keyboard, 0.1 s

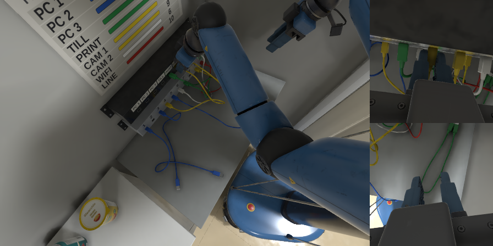R 238 422 475, -46 87 14, 29 0 96, 28. L -68 442 431, -41 87 29, 58 0 81, 13. Base. Camera 1464, -11 90 43, 99 13 0

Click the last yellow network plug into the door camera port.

L> z13
